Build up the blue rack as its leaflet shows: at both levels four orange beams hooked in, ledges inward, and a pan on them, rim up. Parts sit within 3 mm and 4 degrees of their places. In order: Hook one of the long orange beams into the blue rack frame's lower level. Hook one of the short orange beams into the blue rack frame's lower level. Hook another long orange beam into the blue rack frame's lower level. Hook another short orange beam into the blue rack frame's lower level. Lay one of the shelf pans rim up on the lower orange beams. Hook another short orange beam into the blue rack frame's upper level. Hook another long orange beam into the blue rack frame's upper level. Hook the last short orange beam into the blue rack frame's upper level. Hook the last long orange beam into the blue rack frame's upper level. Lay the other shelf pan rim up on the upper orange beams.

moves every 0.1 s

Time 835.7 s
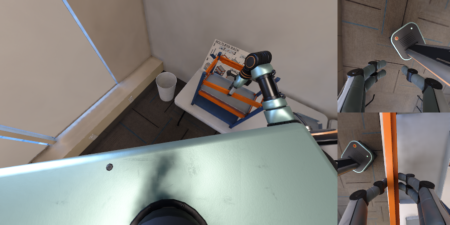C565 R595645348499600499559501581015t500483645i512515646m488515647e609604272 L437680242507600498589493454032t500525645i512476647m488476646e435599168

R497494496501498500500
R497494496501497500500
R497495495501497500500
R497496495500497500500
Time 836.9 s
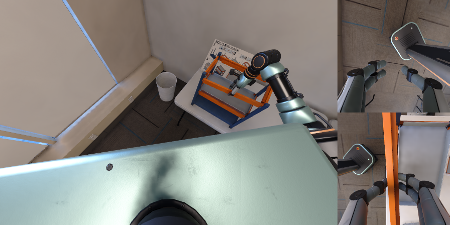C565 R593640346491599505553501585015t500483645i512515646m488515647e619595268 L437680242507600498589493454032t500525645i512476647m488476646e435599168

R499491498502500503500
R500493499501500503500
R500495500501501502500
R500496500501501501500
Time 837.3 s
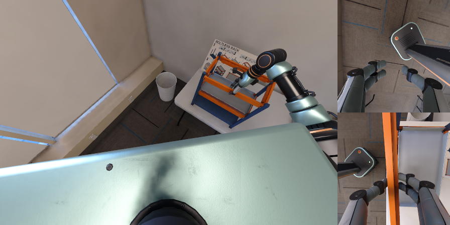C565 R593637346487599507554501584015t500483645i512515646m488515647e623590266 L437680242507600498589493454032t500525645i512476647m488476646e435599168

hold
hold
hold
R500498499500501499500
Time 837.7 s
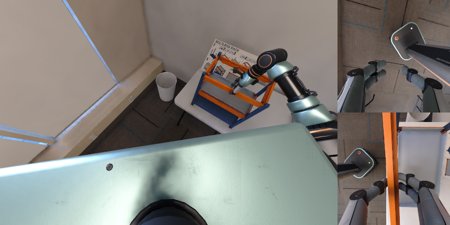C565 R593637346487599508554501584015t500483645i512515646m488515647e623590266 L437680242507600498589493454032t500525645i512476647m488476646e435599168

R501498500501502499500
R502498501501503499500
R503498502500503500500
R502498502500503500500
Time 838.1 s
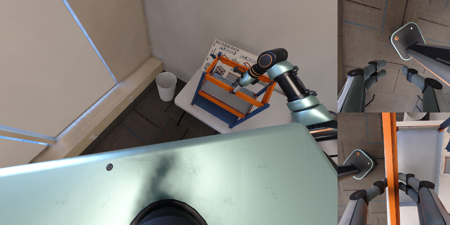C565 R594637348487599509558500582015t500483645i512515646m488515647e623590266 L437680242507600498589493454032t500525645i512476647m488476646e435599168

R501498502
R501499501500501499500
R499500500
R498501499
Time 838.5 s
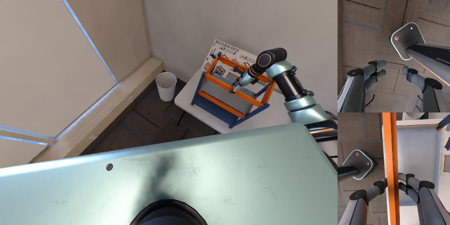C565 R594638348488599509559500581015t500483645i512515646m488515647e622591267 L437680242507600498589493454032t500525645i512476647m488476646e435599168

R499501499499500499500
R499503499499500498500
R498504500499500498500
R498505500i500481491m500480491
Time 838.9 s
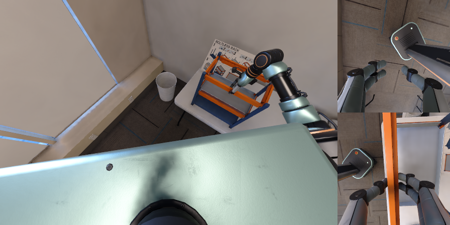C565 R594640348491599507559500581015t500483645i512515646m488515647e619594268 L437680242507600498589493454032t500525645i512476647m488476646e435599168

R498505499499500499500
hold
R499500499
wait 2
Rt500513495i500490496m500489496
R499499499t500499500i500499500m500499500
R499498499t500498500i500501500m500501500
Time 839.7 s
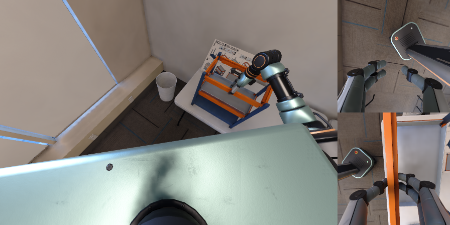C565 R594641349491599507559500581016t500482645i512516647m488515647e618596269 L437680243507600498589493454032t500525645i512476647m488476646e435599168

R499497499t500497500i500502500m500502500
R499493499t500497500i500503500m500503500
R499489499t500494500i500507500m500508500
R499482499t500496500
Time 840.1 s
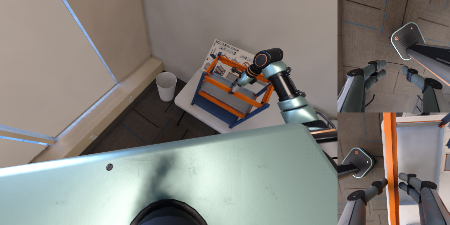C565 R594638348491599507559500581024t500478645i512519647m488519647e619595269 L437680242507600498589493454032t500525645i512476647m488476646e435599168

R499476498500501499500
R501472497501503496500m500502500
R502471495503505494500
R504469492505508491500
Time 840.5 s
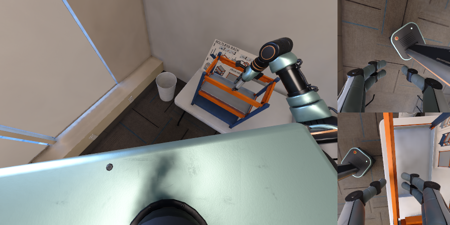C565 R595627348497600509562495578031t500475645i512524647m488524647e623588270 L437680242507600498589493454032t500525645i512476647m488476646e435599168

R506470489505509489500
R506476489503507490500
R505483491502505493500
R502491496501503496500
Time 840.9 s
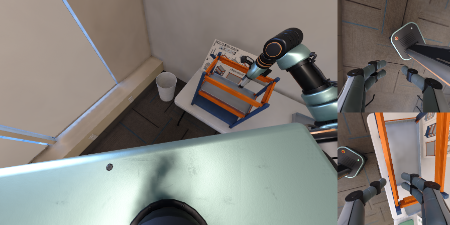C565 R598617344512598514569481570032t500475645i512524647m488524647e629579269 L437680243507600498589493454032t500525645i512476647m488476646e435599168

hold
hold
hold
hold
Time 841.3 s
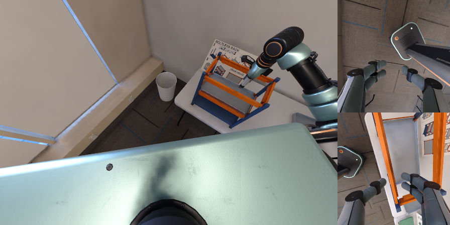C565 R598616344514598514569480570032t500475645i512524647m488524647e628579269 L437680242507600498589493454032t500525645i512476647m488476646e435599168

B502496497
B506490493
R501500500 B511483488
B515476484
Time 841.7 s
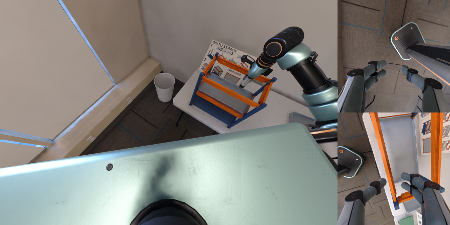C565 R599616344514598515569480570032t500475645i512524647m488524647e630579270 L438681243508600498588492454032t500525645i512476647m488476646e436599169

B518469479
B521463475
B525458471
B528453467
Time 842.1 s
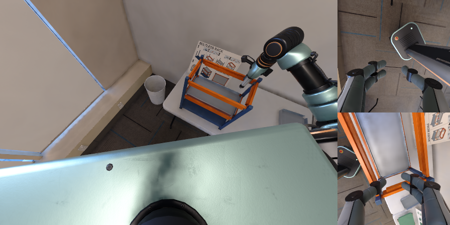C565 R599616344514598514569480570032t500475645i512524647m488524647e629579269 L437680243507600498589493454032t500525645i512476647m488476646e435599168

B529448464
B531445463
B532443461
B533441460
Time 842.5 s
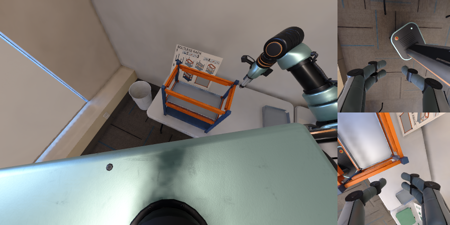C565 R599616344514598514569480570032t500475645i512524647m488524647e628579268 L437680242507600498589493454032t500525645i512476647m488476646e435599167

B535438458
B535439458
B534441459
B533441459
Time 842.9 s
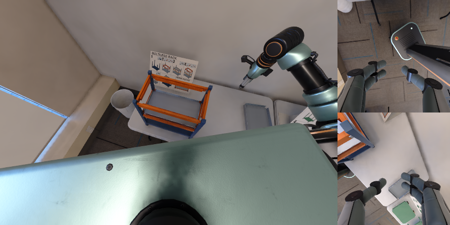C565 R599616344514598514569480570032t500475645i512524647m488524647e628579268 L437680242507600498589493454032t500525645i512476647m488476646e435599167

B532444461
B530448464
B527452467
B525456470
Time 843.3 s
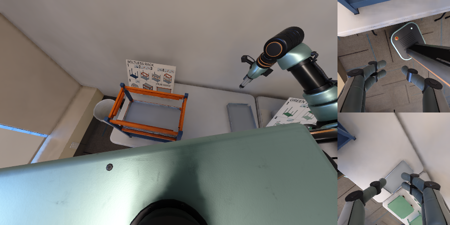C565 R598617343514598514569481570032t500475645i512524647m488524647e628579268 L437680242507600498589493454032t500525645i512476647m488476646e434599167

B522463474
B519468477
B516473482
B512480487
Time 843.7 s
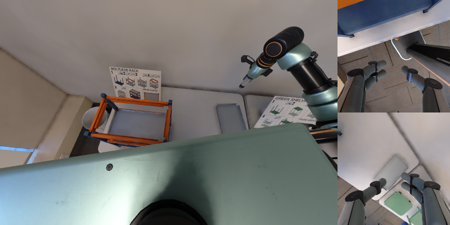C565 R598617343514598514569481570032t500475645i512524647m488524647e628579268 L436680242507600498589493454032t500525645i512476647m488476646e434599167

B507488492
B503495496
hold
hold
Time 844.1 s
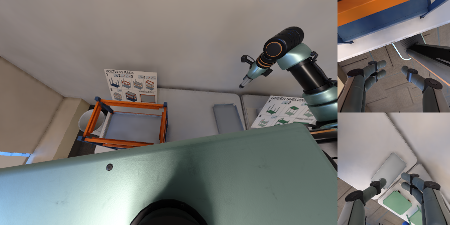C565 R598616343514598514569481570032t500475645i512524647m488524647e627579268 L436680242507600498589493454032t500525645i512476647m488476646e433599167

hold
hold
hold
hold
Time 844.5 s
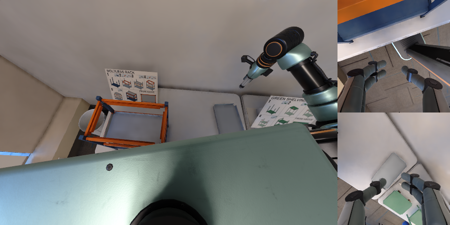C565 R599616344514598514569480570032t500475645i512524647m488524647e628579269 L437680243507600498589493454032t500525645i512476647m488476646e435599168

hold
hold
hold
R499512497500503499500t500505500i500494499m500494499
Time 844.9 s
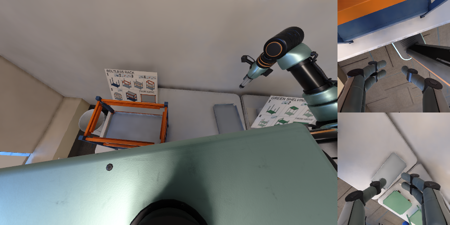C565 R599616344514598514569480570032t500475645i512524647m488524647e628579269 L437680243507600498589493454032t500525645i512476647m488476646e435599168

R501528497501507499500
R503544495501511498500i500495500m500494500
R503555493501514498500i500499500m500498500
R503560491501515497500t500509497i500494498m500493498
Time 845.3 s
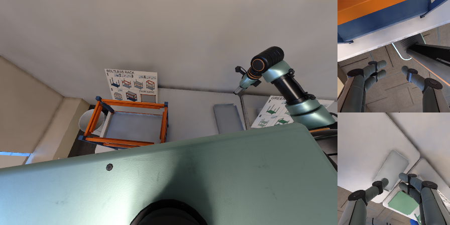C565 R600635342518598512578478558021t500480645i512519646m488518647e622592264 L437680242507600498589493454032t500525645i512476647m488476646e435599168

R503560489502515497500t500502499i500498499m500498499
R502562488502515497500t500507497i500494498m500493498
R503560488502514496500t500499501i500501501m500500501
R503561487502514496500t500504499i500498499m500497499
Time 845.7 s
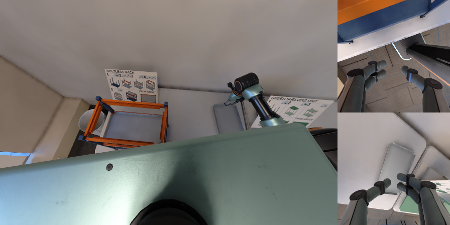C565 R602662337525596509588473539011t500486643i512514645m488513645e609609255 L437680243507600498589493454032t500525645i512476647m488476646e435599168

R503560486502514496500t500496502i500502501m500504501
R502562485502514496500i500502501m500503501
R501559486502513496500
R499557486502513496500t500498501
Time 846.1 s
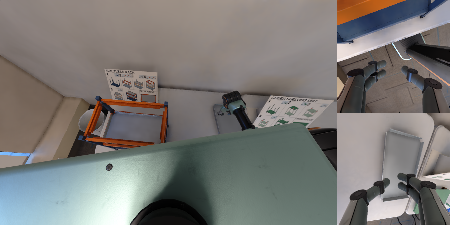C565 R603689331532595505593468519016t500483645i512516646m488516646e594619250 L437680243507600498589493454032t500525645i512476647m488476646e435599168

R498552486501512496500
R498540489501509497500
R498527492501506497500
R499513496501503498500
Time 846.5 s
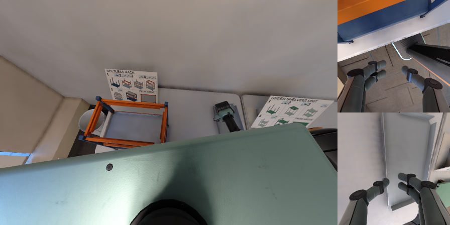C565 R603707326537593501593463505018t500482645i512517646m488517647e584624251 L437680243507600498589493454032t500525645i512476647m488476646e435599168

hold
hold
R500499499
hold
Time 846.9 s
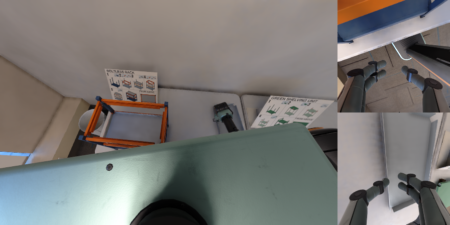C565 R602708326538593502592462504018t500482645i512517646m488517647e583624251 L437680243507600498589493454032t500525645i512476647m488476646e435599168

hold
R501500500
hold
hold
R500499500
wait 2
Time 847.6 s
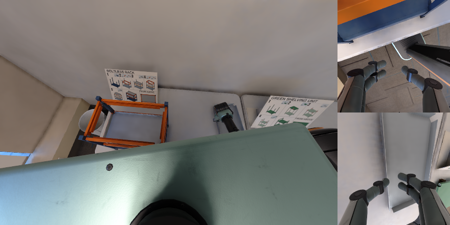C565 R603708326538593502592462504018t500482645i512517646m488517647e583624251 L437680243507600498589493454032t500525645i512476647m488476646e435599168

R500510500
R500521501
R500529501
R500532501
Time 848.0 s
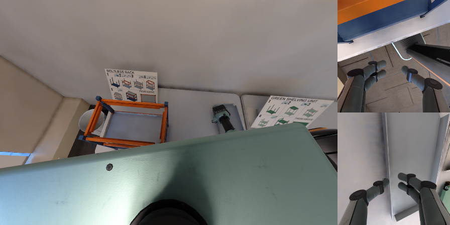C565 R603719326538593501592462504018t500482645i512517646m488517647e580624256 L437680243507600498589493454032t500525645i512476647m488476646e435599168

R500526500
R499519500
R499509500
R500502499
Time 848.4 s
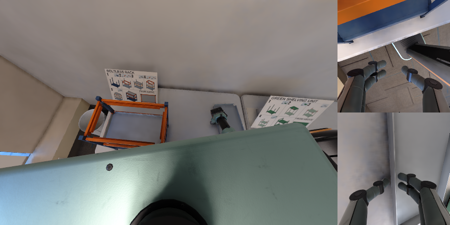C565 R603726326538593501592462504018t500482645i512517646m488517647e577624261 L437680242507600498589493454032t500525645i512476647m488476646e435599168

hold
hold
R501500500t500505500i500496500m500495500
R501501500500501500500
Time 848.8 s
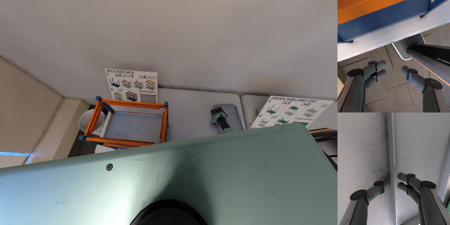C565 R603726326538593501592462504014t500484645i512515646m488515647e577624262 L437680243507600498589493454032t500525645i512476647m488476646e435599168

Rt500505500i500496500m500495500
Rt500505500i500496500m500495500
Rt500505500i500496500m500495500
Rt500505500i500496500m500495500
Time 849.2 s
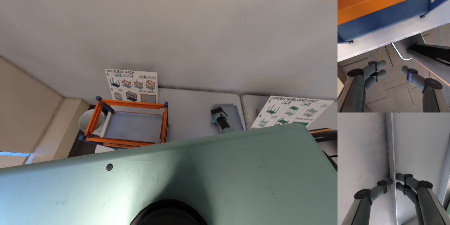C565 R603726326538593501593462503003t500490646i512511646m488509647e577624262 L437680243507600498589493454032t500525645i512476647m488476646e435599168

Rt500501500i500496500m500495500
Rt500499500i500496501m500499500
Ri500498500
Rt500511495i500494497m500492496
Rt500520490i500488493m500485493
R500498499t500526485i500483490m500480489
R500492500500500498500t500524486i500483491m500480490
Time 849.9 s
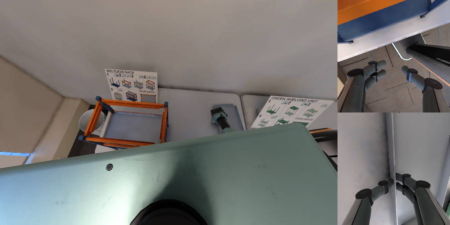C565 R603726326538593501593462503000t500492645i512507646m488507647e577624262 L437680242507600498589493454032t500525645i512476647m488476646e435599168

R499486500501500495500t500523487
R498483500501500490500
R497484499501500486500i500482491
R496482500501500483500
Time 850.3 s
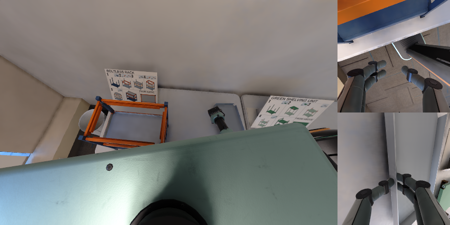C565 R603720326549587502587451503000t500493644i512509647m488508647e574625259 L437680243507600498589493454032t500525645i512476647m488476646e435599168

R496479500501500481500t500521488i500480489m500478488
R497477500501500482500
R499474500501499485500t500520489i500477487m500475486
R498470502501496491500
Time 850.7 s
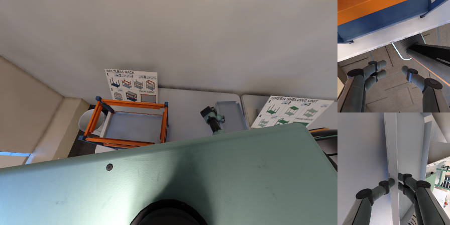C565 R603711326568573503573432503000t500494644i512511648m488510648e567627256 L437680242507600498589493454032t500525645i512476647m488476646e435599167

R498465504500492496500
R497455509500489498500
R497447513500487498500
R496443516500485498500
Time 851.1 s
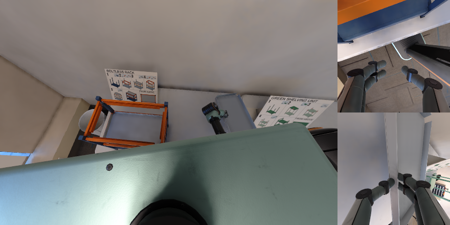C565 R601693330567573514571431514000t500494644i512510648m488510648e571627247 L437680242507600498589493454032t500525645i512476647m488476646e435599168

R495443516501485498500
R495443515501486498500
R494443514501486498500t500519490i500477487m500474486
R494442512501486498500
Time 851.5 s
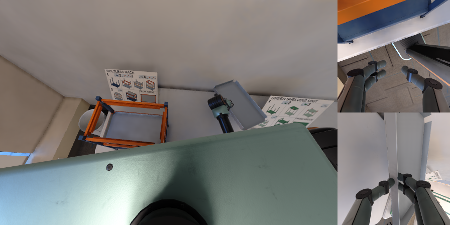C565 R599669337562573528567432530000t500494644i512510648m488510648e578625243 L437680242507600498589493454032t500525645i512476647m488476646e435599168

R494443510501486498500
R493443509501486498500
R491442509501486498500
R490442509501486499500
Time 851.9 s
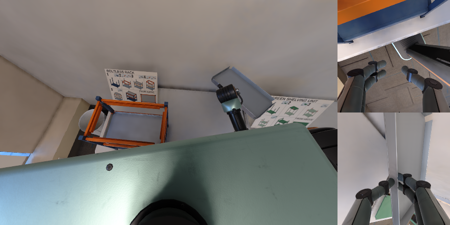C565 R596645342554573541559432544000t500494644i512510648m488510648e588622245 L437680242507600498589493454032t500525645i512476647m488476646e435599168

R489442509501486499500
R488442508501486499500
R488446507501487499500t500518491i500476486m500474485
R490457505502490499500
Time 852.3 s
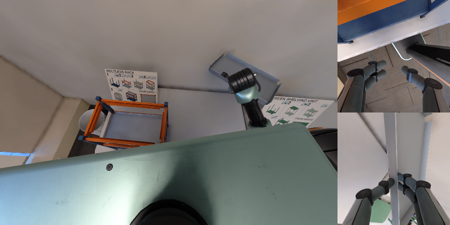C565 R590621345544574550549433556000t500493644i512510648m488510648e602614256 L437680242507600498589493454032t500525645i512476647m488476646e435599168

R493469503502493499500
R496482501
R499492500
hold
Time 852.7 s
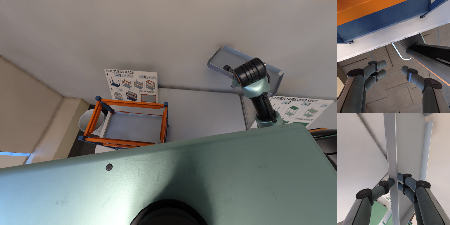C565 R589614347541574553545433559000t500493644i512510647m488509648e606610261 L437680242507600498589493454032t500525645i512476647m488476646e435599168

R499497499502500498500
R499497498503500498500
R499497498503500498500
hold
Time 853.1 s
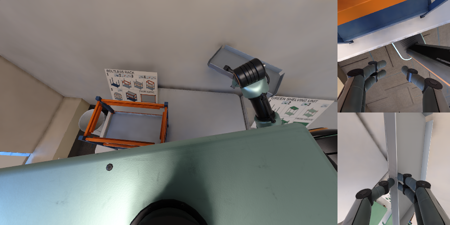C565 R589614347541573554545432558000t500493644i512510647m488509648e605611260 L437680242507600498589493454032t500525645i512476647m488476646e435599167

Rt500517492i500476486
hold
hold
hold
R499496498
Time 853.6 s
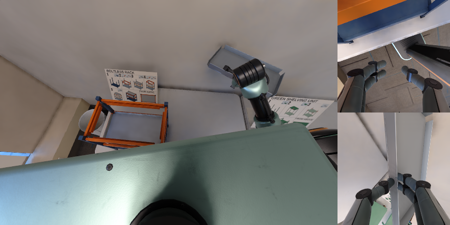C565 R589614347541573554545432558000t500493644i512510647m488509648e604611260 L437680242507600498589493454032t500525645i512476647m488476646e435599167

hold
hold
hold
B499502501
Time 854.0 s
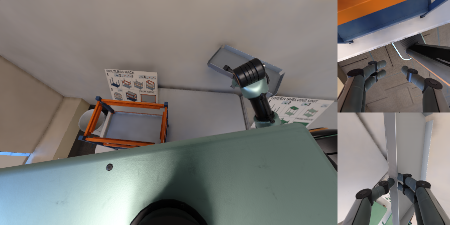C565 R588613347541573554545432558000t500493644i512510647m488509648e604611260 L437680242507600498589493454032t500525645i512476647m488476646e435599168

B496506504
B492513509
Rt500516493i500475485m500474484 B487521515
B482528520
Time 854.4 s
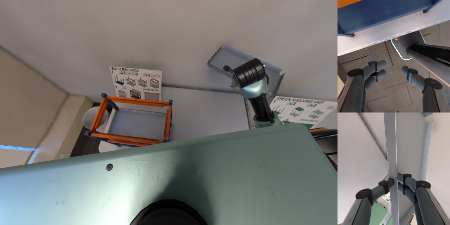C565 R588614346541574554545432558000t500493644i512510647m488509648e604612260 L436680242507600498589493454032t500525645i512476647m488476646e434599168

B478534524
B475539528
R499497497502500498500 B471544532
B469547534
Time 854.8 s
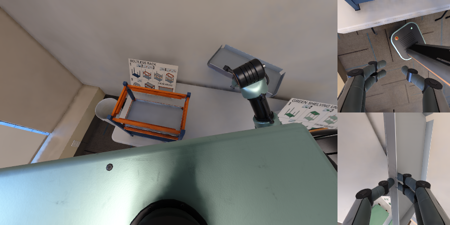C565 R588613346542573554545432558000t500493644i512510647m488509648e607612260 L437680242507600498589493454032t500525645i512476647m488476646e436599170

B465552538
B464553539
B462556540
R499496497 B462557541
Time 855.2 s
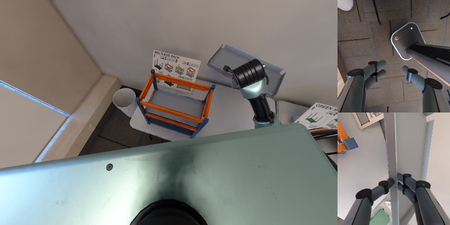C565 R588613346542573554544432558000t500493644i512510647m488509648e608612261 L437680242507600498589493454032t500525645i512476647m488476646e437599171

B461558542
B462557541
B462556541
B464553539
